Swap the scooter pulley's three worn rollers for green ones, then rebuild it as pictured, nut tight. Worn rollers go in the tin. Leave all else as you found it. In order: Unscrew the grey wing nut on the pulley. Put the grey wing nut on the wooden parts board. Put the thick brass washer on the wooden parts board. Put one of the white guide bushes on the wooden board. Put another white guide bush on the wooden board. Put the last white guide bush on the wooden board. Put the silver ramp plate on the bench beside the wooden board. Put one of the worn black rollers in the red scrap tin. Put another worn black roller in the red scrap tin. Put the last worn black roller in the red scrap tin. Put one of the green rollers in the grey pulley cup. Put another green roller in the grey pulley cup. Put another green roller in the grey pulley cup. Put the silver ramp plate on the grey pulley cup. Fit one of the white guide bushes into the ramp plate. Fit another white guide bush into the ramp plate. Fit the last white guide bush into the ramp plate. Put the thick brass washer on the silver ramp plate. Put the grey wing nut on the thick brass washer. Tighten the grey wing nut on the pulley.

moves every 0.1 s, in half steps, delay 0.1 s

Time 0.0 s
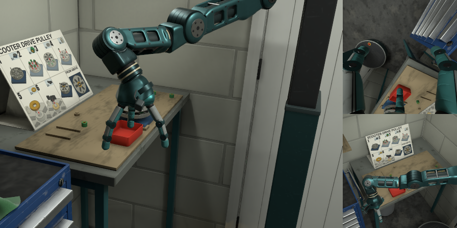C522 R482609489500600500405500532148t500416653i573542653m427542653e513545541

hold
R500494500
R500482500e500482500
R500466500e500468500
R502454500e502466500
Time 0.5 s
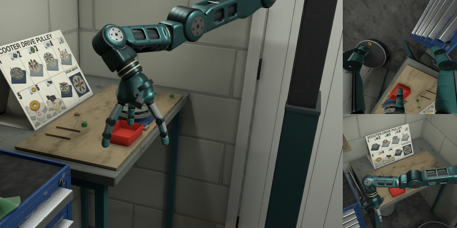C522 R482606489500600500405500532148t500416653i573542653m427542653e513543541

R501452502e502466500
R500456500e500462500
R500462500e500464500
R500466500e500464500
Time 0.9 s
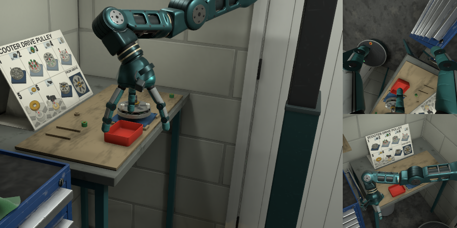C522 R482596489500600500405500532148t500416653i573542653m427542653e513535541

R500466500e500464500
R500464500e500464500
R502464500e500464500
R502474500e500456500
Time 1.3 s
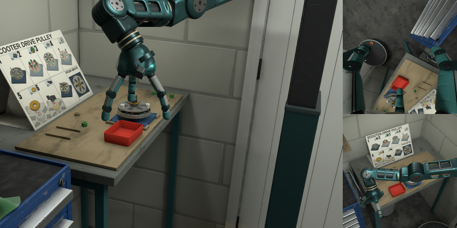C522 R482588489500600500405500532148t500416653i573542653m427542653e513528541

Re499472498
hold
hold
hold
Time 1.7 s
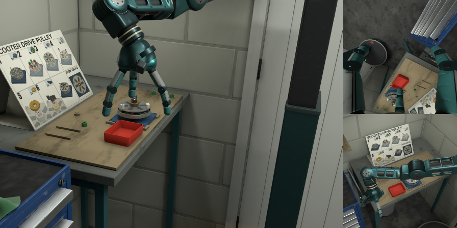C522 R483586489500600500405500532148t500416653i573542653m427542653e513522541

hold
R485514511495492505500t500504500i497498500m503498500
R467530523491482510500t500509500i492495500m508495500
R452548535485470517500t500512500i490494500m510494500
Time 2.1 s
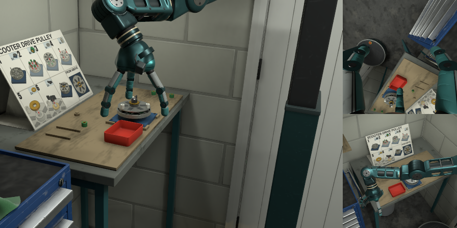C522 R480588490498600498404498528147t500418653i571541653m429541653e513523541

R440560541478458523500t500510500i491495500m509495500
R443560539477450527500t500507500i491495500m509495500
R453548531478446530500t500505500i497498500m503498500
R465540526478442530500t500505500i497498500m503498500
